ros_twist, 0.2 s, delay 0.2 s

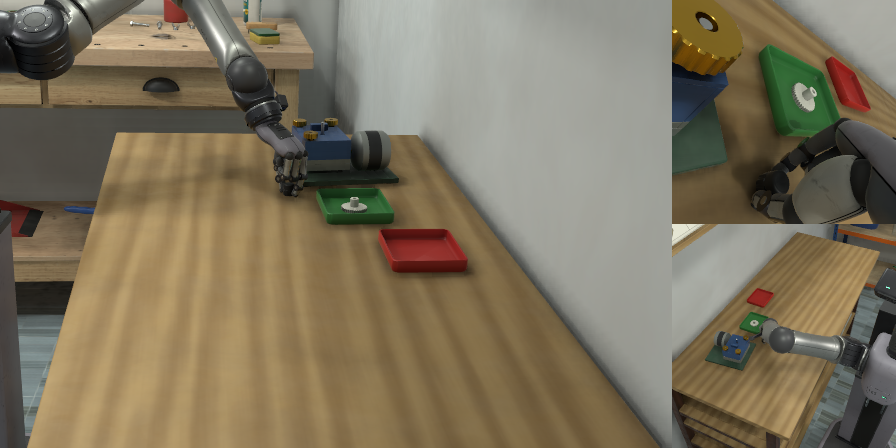R 11 -584 12, -1 1 -100, -69 -73 0, 8, tips 14 26 105, 13 55 105, 5 37 52, -9 36 47. Base. Camera -1640 -605 549, 94 -4 -34, -2 -100 4

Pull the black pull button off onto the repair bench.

twist: {linear: {x: 0.000, y: 0.000, z: 0.000}, angular: {x: 0.00, y: 0.00, z: 0.00}}
gripper: {position: 0.025}
thumb: {thumb_x: -0.005, thumb_y: -0.024, thumb_z: -0.001}
index: {index_x: 0.000, index_y: 0.023, index_z: -0.001}
middle: {middle_x: 0.000, middle_y: -0.003, middle_z: 0.013}
ring: {ring_x: 0.000, ring_y: -0.008, ring_z: 0.019}
cmd_vel: {linear: {x: 0.000, y: 0.000}, angular: {z: 0.00}}
